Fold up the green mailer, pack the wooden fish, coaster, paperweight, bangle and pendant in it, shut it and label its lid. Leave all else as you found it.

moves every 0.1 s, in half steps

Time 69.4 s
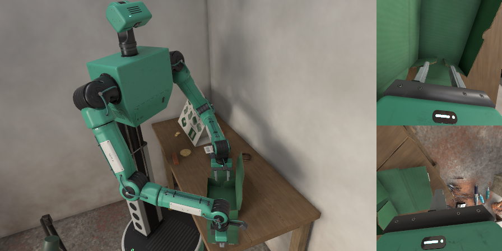C530 R508747412500600499490499400000e420675438 L521737505501600499400501509053e503671597

R502514508498502501500 L493528512
R504528513 L493530512
R503530512
R502526504 L491530513
R501516502
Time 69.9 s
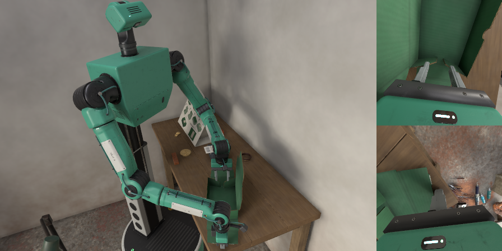C530 R509753414499600499489499401000e423675440 L521737505501600498400501509052e503671597

hold
hold
R499504507
R501500511
R501500515
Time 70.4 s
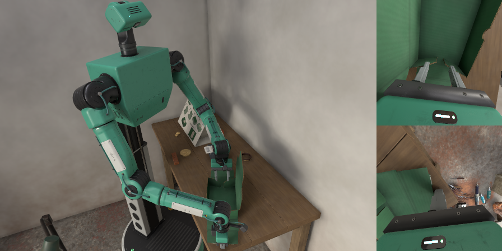C530 R509753414499600498489498401000e423675440 L521737505501600498400501509052e503671597

R501498515
R501496511502500499500
R500494509
R501490511506500499500
R502486513513500498500
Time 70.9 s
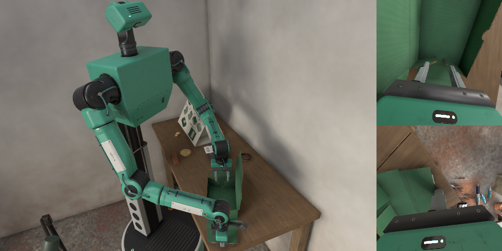C530 R509752416500600500489500401000e422676441 L520737505501600499400501509052e502671597

R503482510517500498500
R501482506521500497500
R502480508522500496500
R502474513523500498500
R502472519519500498500
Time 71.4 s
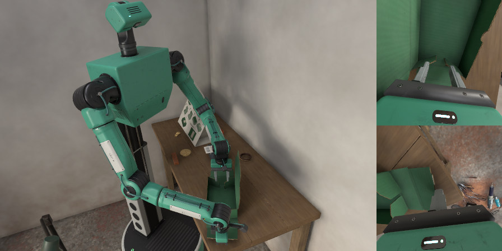C530 R509747418502598519489519402000e422675439 L520738505501600499400501509053e502671597

R504472527513500498500
R504476540
R506484548500500500500
R506498550490500503500
R505510547483502502500
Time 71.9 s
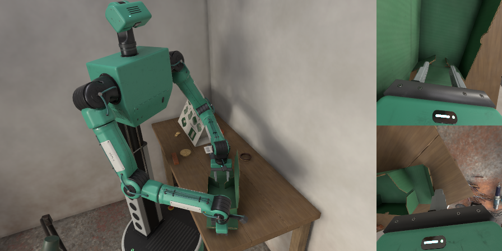C530 R510741425503597523490523403000e421676443 L520738505501600499400501509054e502671597

R501510530487502502500
R500504513496500500500
hold
hold
R498520496487500502500
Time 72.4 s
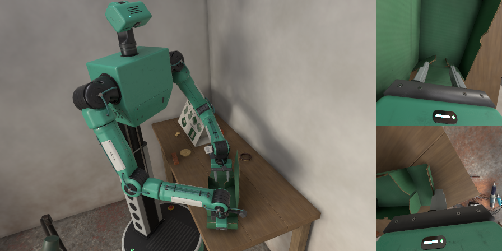C530 R511743430502599516489516402000e421677445 L520738505501600499400501509054e502671597

R498538492478500504500
R498544496479500503500
R500550504485500501500
R502536508489500501500
R503512510494500501500
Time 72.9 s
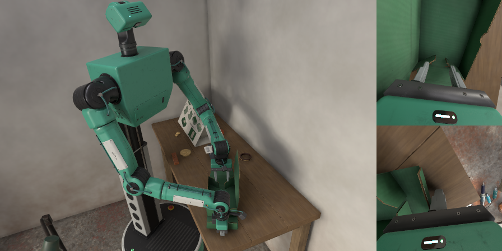C530 R510752429500600501489501401000e422677447 L520738505501600499400501509053e502672597

R500504518
R501500520
R501496515
R501494506
R500490504504500498500
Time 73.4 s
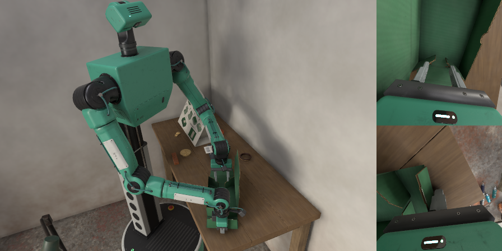C530 R511752432500600499489499401000e422678449 L520738505502600499400502509054e502671597

R500486504508500498500
R500484504513500498500
R500482504514500498500
R501480506519500498500
R503476510526500499500 L492526511
